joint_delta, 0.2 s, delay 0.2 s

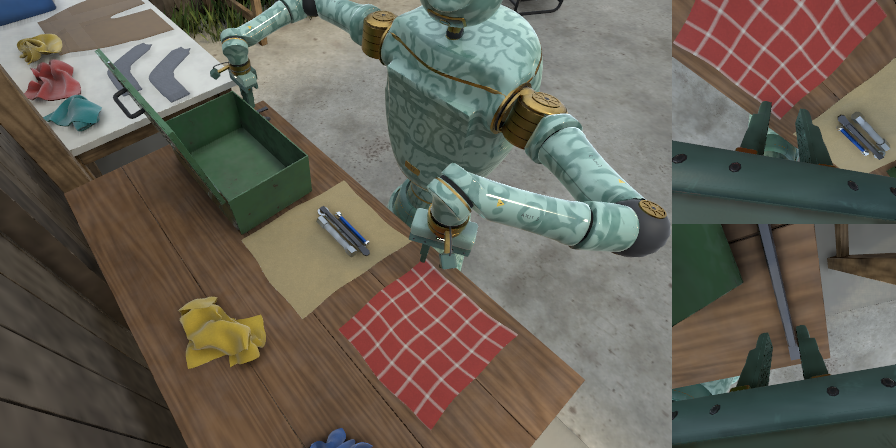R joints 104 94 -104 94 -119 94 -28, 378 -584 60, 0 0 -100, -1 -100 0, 28. L joints 113 65 -90 118 142 -122 126, 433 303 198, -2 1 -100, 50 -87 -2, 28. Torso joints 254. Base. Camera 826 497 863, -36 -47 -81, -78 62 -2

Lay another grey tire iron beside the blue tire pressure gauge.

R481490481489519452522500 B500500500
